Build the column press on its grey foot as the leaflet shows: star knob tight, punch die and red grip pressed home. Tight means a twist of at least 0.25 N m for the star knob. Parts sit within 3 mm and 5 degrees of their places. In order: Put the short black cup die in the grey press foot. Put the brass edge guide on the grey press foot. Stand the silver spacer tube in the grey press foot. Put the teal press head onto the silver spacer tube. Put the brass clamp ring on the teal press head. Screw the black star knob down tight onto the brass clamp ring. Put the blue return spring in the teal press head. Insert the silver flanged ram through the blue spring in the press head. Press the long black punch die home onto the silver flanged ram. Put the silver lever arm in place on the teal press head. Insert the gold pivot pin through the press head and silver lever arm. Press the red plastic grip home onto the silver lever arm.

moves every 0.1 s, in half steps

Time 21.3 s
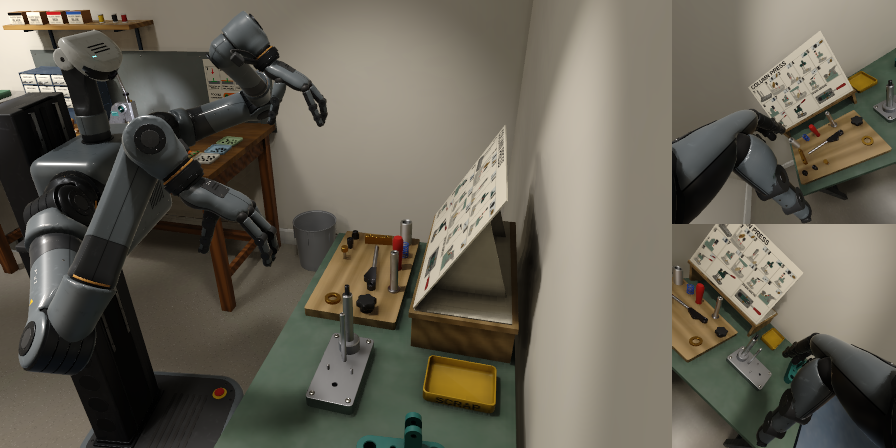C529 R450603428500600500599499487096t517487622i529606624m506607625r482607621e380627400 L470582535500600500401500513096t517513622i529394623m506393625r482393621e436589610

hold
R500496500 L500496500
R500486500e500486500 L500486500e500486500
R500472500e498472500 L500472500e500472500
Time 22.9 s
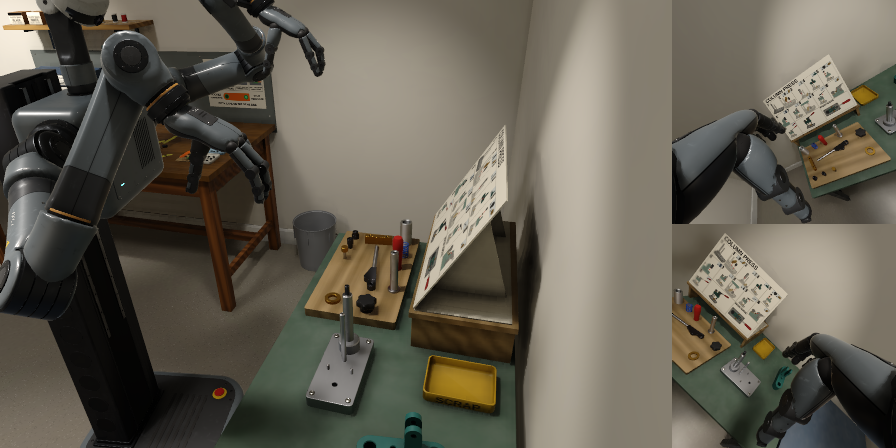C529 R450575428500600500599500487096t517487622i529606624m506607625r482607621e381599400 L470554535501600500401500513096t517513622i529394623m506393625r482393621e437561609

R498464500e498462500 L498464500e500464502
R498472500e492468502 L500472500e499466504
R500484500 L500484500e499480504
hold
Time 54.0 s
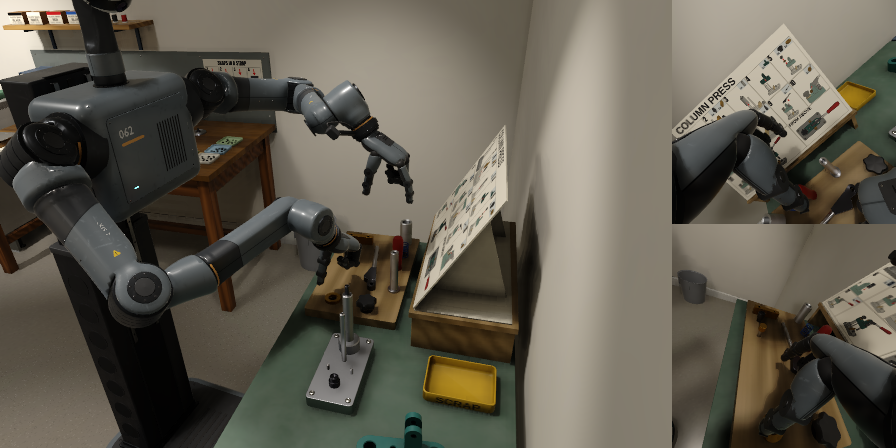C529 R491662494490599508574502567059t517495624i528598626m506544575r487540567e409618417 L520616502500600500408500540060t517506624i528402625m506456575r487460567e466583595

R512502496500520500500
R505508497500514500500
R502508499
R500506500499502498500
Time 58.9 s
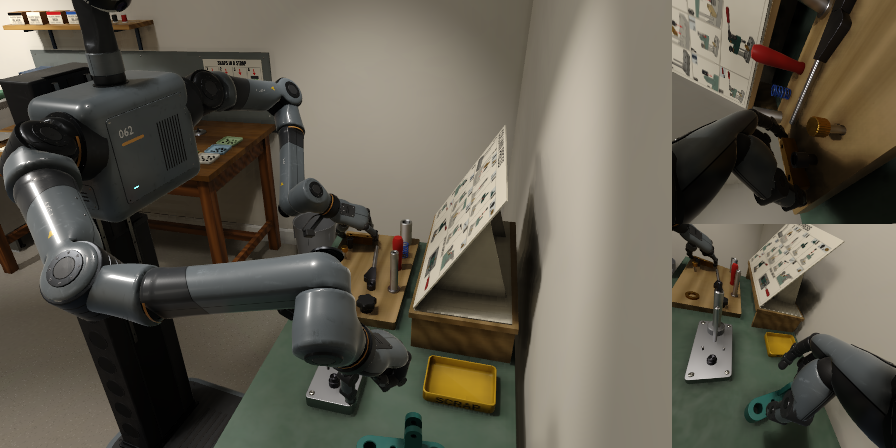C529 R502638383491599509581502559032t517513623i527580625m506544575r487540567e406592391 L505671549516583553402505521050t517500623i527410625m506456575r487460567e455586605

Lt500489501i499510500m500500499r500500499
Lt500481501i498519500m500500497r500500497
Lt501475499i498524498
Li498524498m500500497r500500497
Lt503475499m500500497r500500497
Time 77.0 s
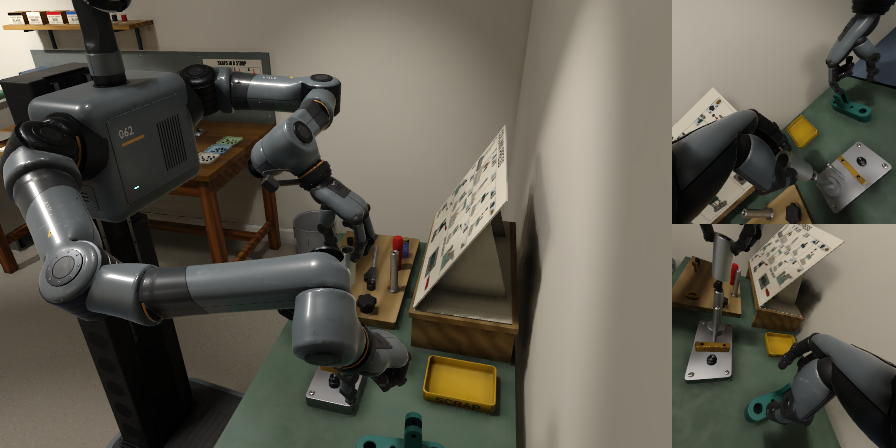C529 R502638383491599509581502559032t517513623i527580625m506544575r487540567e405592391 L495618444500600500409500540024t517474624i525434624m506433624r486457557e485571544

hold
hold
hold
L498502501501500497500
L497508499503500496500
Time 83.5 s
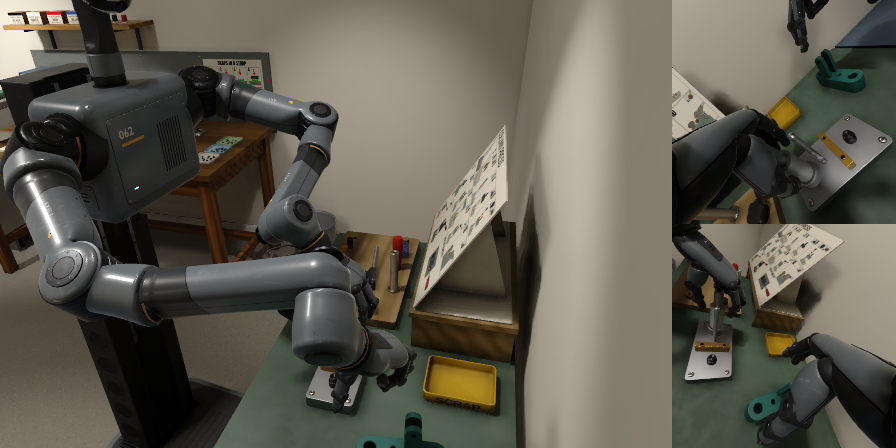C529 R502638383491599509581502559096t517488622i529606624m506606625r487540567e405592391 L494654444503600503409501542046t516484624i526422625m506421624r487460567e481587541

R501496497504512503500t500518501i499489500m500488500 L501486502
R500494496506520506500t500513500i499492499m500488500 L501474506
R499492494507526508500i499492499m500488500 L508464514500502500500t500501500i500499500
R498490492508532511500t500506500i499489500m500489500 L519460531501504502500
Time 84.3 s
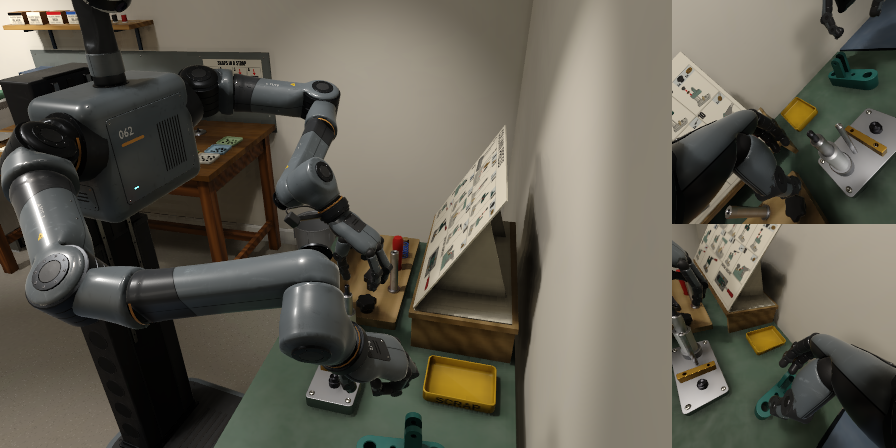C529 R502635381485596524596508526046t517521623i527584625m506584624r487540565e402592389 L502642457501600503412499548047t516485624i526421625m506421624r487460567e483577559

R499486494507536512500t500491501i500498500m500499500r500500501 L549478583503530505500
R502488495506536511500r500500501 L542484582500534504500
R503490496503536510500 L534490579498536501500
R504490498500536509500 L524498574496532500500
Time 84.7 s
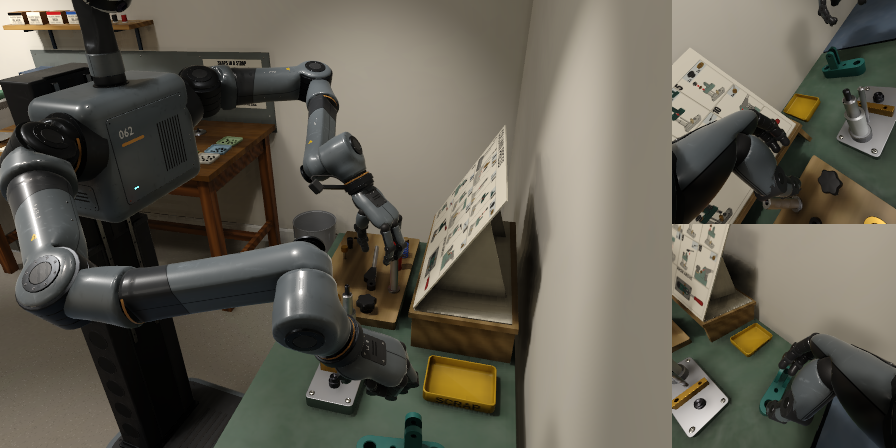C529 R502631380486593534599516496051t517513624i527581625m506581624r487540566e399592388 L512637477499600503429497570047t516485624i526421625m506421624r487460567e478569579

R504490498499538510500 L515504565496526500500e471470559
R504490500496538509500 L508506548497518499500
R505492502494536510500 L502504529497512499500
R507494501494536510500 L499504514
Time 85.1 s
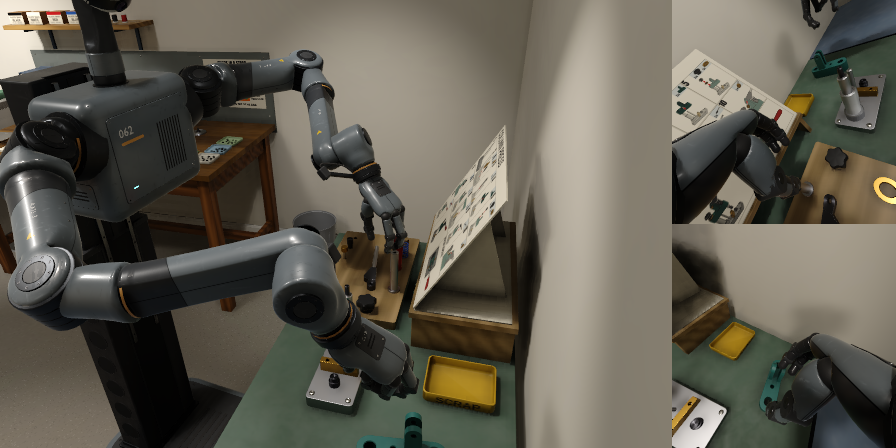C529 R503629380489593535593522472052t517513624i527581625m506581624r487540566e398592387 L514638487500600500439500579047t516485624i526421625m506421624r487460567e473565588

R510494501491536509500
R509496504490536510500
R509498504490536510500
R511498503489536508500 L500500500
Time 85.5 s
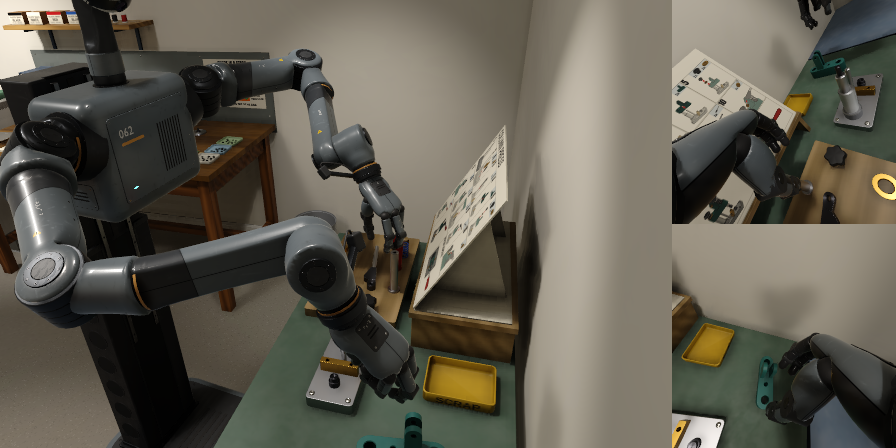C529 R505629380491594532580526446052t517513624i527581625m506582624r487540566e400591388 L514638488500600500440500580047t516485624i526421625m506421624r487460567e473564589

R511500503489536508500
R511504503488536507500
R514506504488536507500e525494514
R514508501487536505500
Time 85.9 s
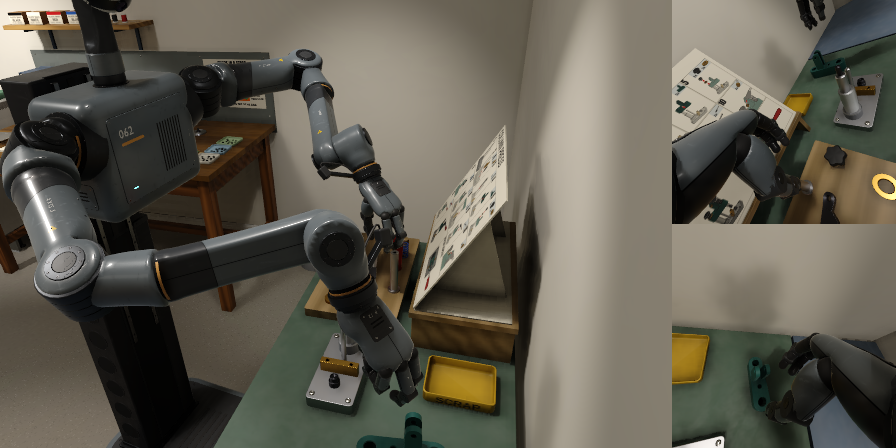C529 R508629380494596526561524425052t517513624i527581625m506582624r487540566e405590390 L514638488500600500440500580047t516485624i526421625m506421624r487460567e473565589

R518512499484536504500
R518516499484534504500
R520518498483534502500
R520524498482536501500
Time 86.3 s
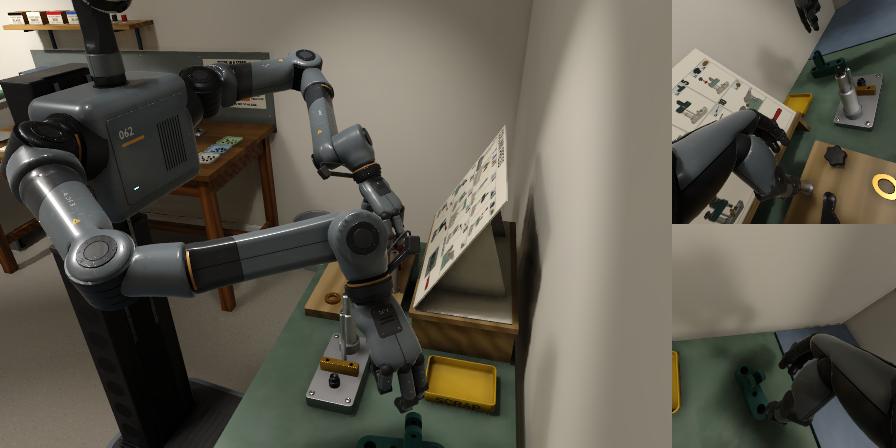C529 R512632380497599516535516407052t517513624i527581625m506582624r487540566e413590396 L514638488500600500440500580047t516485624i526421625m506421624r487460567e473565589

R521526498484534500500
R521532498484534500500
R520536498484534500500
R517540498487530500500
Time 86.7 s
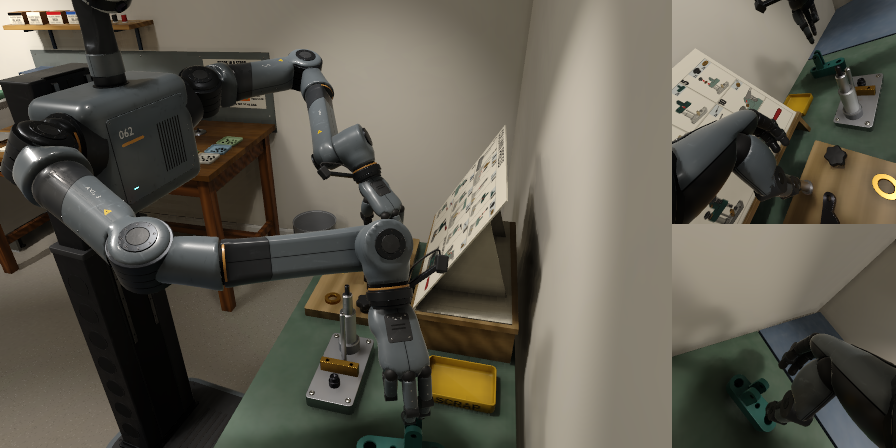C529 R517639379500600504509504401052t517513624i527581625m506582624r487540566e423591407 L514638488500600500440500580047t516485624i526421625m506421624r487460567e473565589

R512538498488524499500
R506530499493516499500
R502520499497508499500
hold
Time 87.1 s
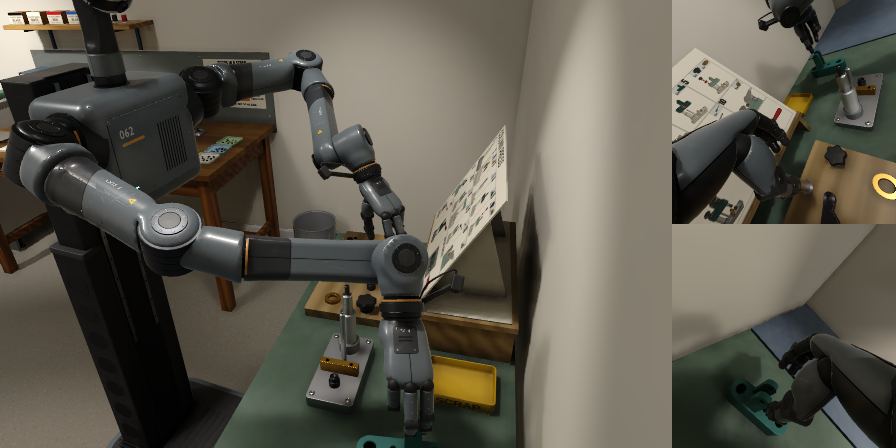C529 R518646378500600499496499400052t517513623i527581625m506582624r487540566e429591416 L514638488500600500440500580047t516485624i526421625m506421624r487460567e473565589

R500504500
R500502500
hold
hold
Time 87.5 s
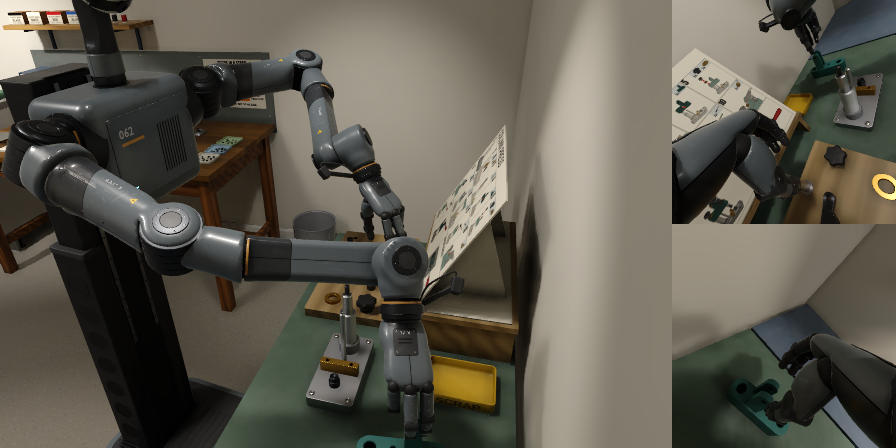C529 R518646378500600499496499400052t517513624i527581625m506582624r487540566e429591416 L514638488500600500440500580047t516485624i526421625m506421624r487460567e473565589

R500506500
R500512500500502500500
R502522499
R502532499
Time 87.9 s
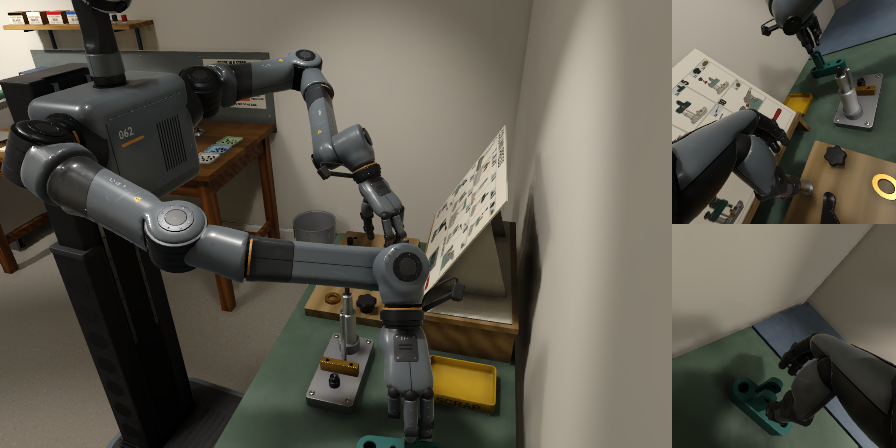C529 R519650378500600499495499400052t517513624i527581625m506582624r487540566e430591419 L514638488500600500440500580047t516485624i526421625m506421624r487460567e473565589

R500536500
R500534500499500498500t500503500i500497500m500498500
R500526500t500506500i500495500m500496500
R500516500m500495500
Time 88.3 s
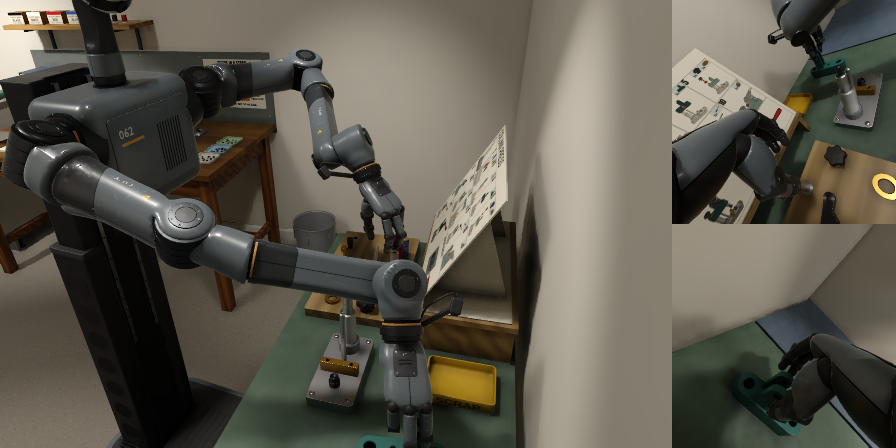C529 R519656378500600499495499400047t517515624i526578625m506580624r487540566e431593423 L514638488500600500440500580047t516485624i526421625m506421624r487460567e473565589

R500508500t500504500i500495500m500496500
R500502500t500504500i500495500m500496500
Ri500495500m500496500
Rt500504500i500495500m500496500
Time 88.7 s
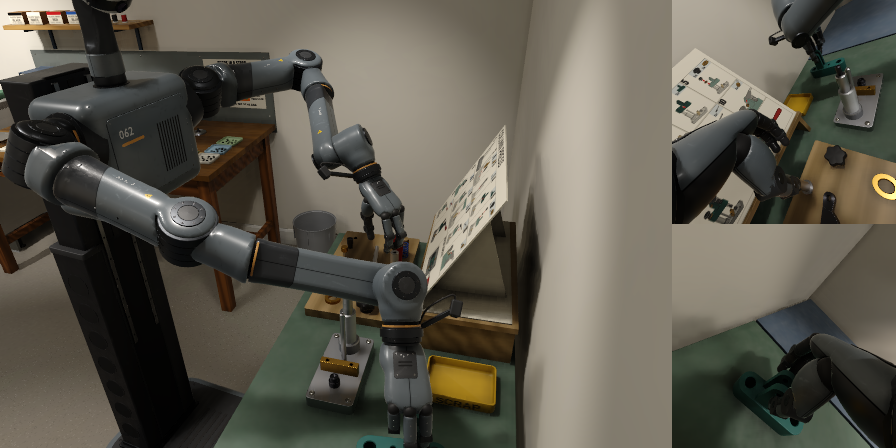C529 R519657378501600499495499400036t517520624i526572625m506574624r487540566e432593425 L514638488500600500440500580047t516485624i526421625m506421624r487460567e473565589

Rt500499500i500495500m500496500
Ri500495500m500496501
Ri500500499m500496501
Ri500501500m500495500
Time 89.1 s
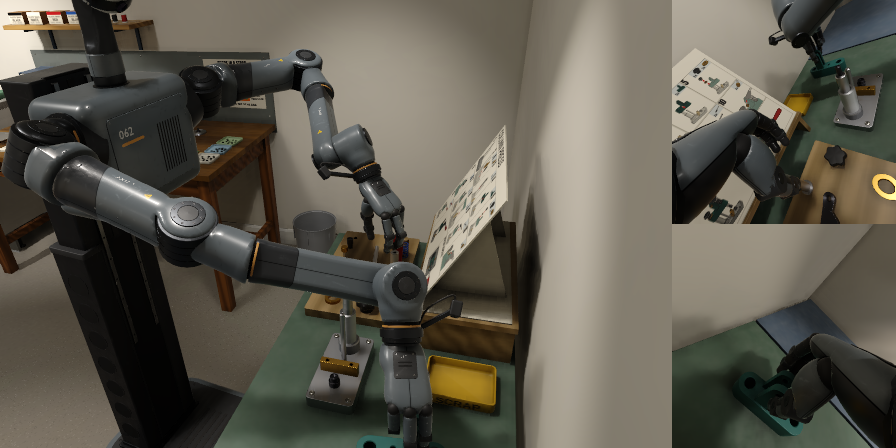C529 R519657378501600499495499400034t517518624i526570625m506569625r487540566e432593425 L514638488500600500440500580047t516485624i526421625m506421624r487460567e473565589

Rm500494500
R500494500m500497500
R501486502500498500500t500512498i500495499m500495498r500500499
R499476503500492500500t502524494i499489497m500490495r500500497
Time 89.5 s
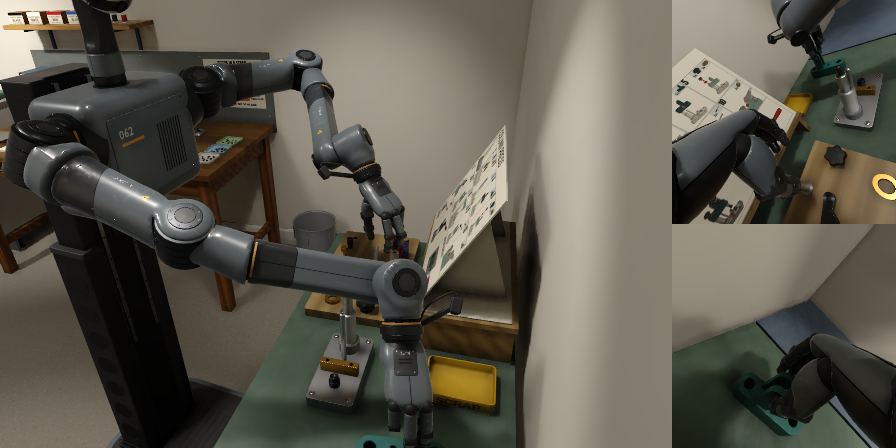C529 R519656378501600499496499400032t517520624i526570625m506567625r487540566e431593423 L514638488500600500440500580047t516485624i526421625m506421624r487460567e473565589

R497470504498484501500t503532491i499485496m500485493
R494464506498474501500t503528491i499486496r500500497e456504431
R491462509499466498500t503529491i499484496m500482493r500500497
R489466513499464498500
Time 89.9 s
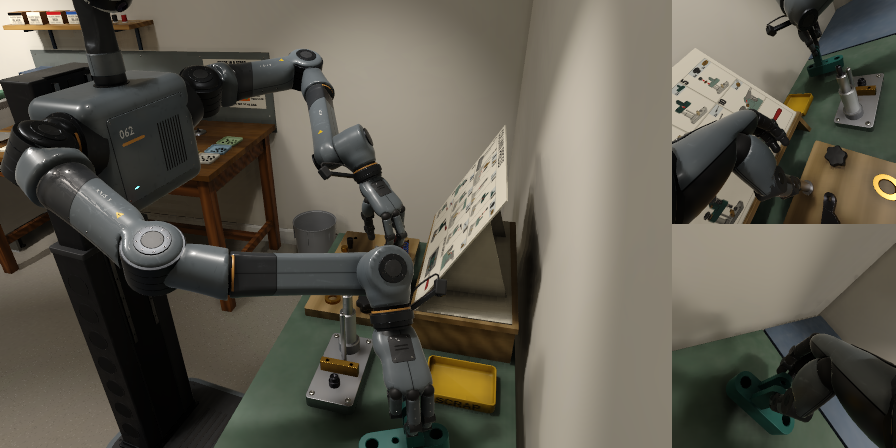C529 R518650379501600498514497401027t517524623i525568624m506567625r487540562e423595409 L514638488500600500440500580047t516485624i526421625m506421624r487460567e473564589

R488466516500462500500r500500497
R489470517500460500500i499485495m500483492
R491476516500462500500r500501497
R488478516500462500500
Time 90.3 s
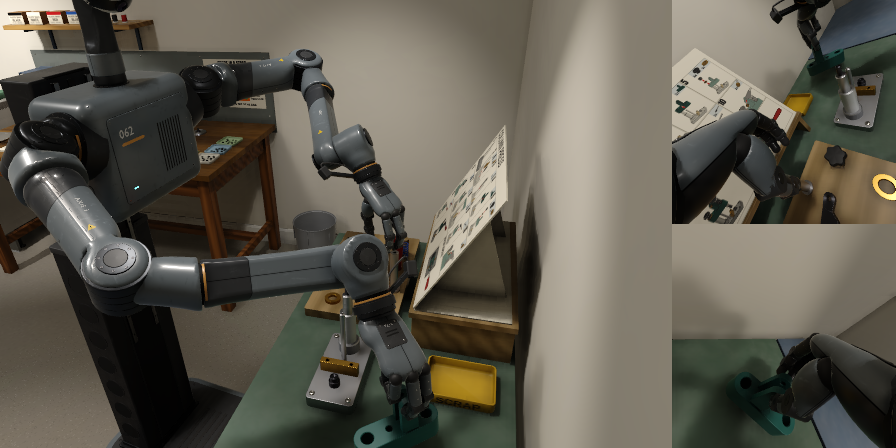C529 R516644383502600497544496411027t517523623i525567624m506566625r487541559e413596399 L514638488500600500440500580047t516485624i526421625m506421624r487460567e473564589

R489478517500460500500
R487480518500462500500r500501498
R489480517498462501500e466488471
R489480517498462501500e469486471
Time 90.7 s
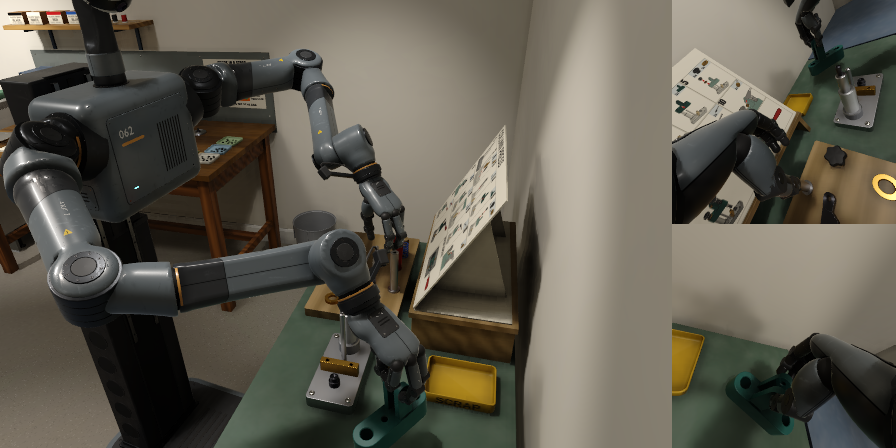C529 R513641387503600496569495427027t517523623i525567624m506566625r487542557e405595393 L514638488500600500440500580047t516485624i526421625m506421624r487460567e473564589

R489480517499462498500e468488474
R487482518500462500500e469486476
R488480516500460500500
R489480517500460500500
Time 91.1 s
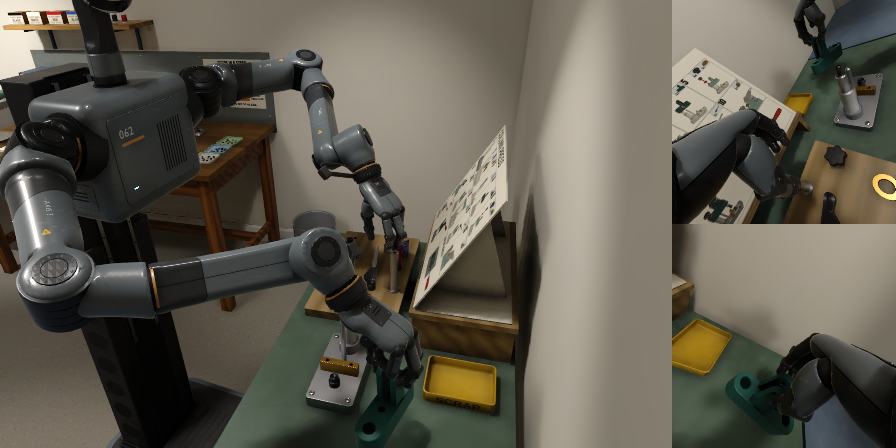C529 R511638390504600496587495451027t517523623i525567624m506566625r487542556e399592387 L514638488500600500440500580047t516485624i526421625m506421624r487460567e473565589

R489480517499462498500
R489482517499462498500
R489482517500462500500
R488482516498462501500
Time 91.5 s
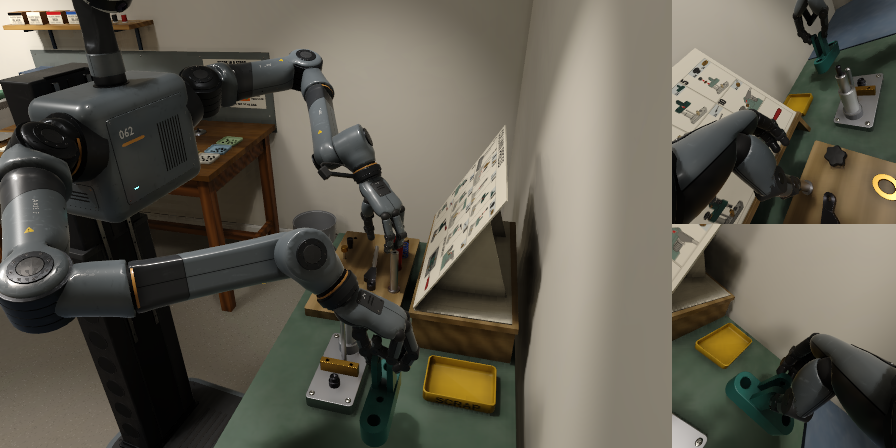C529 R509635394505600497596494474027t517523623i525567624m506566625r487542556e394589384 L514638488500600500440500580047t516485624i526421625m506421624r487460567e473564589

R488480516497462499500
R491480516499462498500
R491480516500462500500
R491480516500460500500
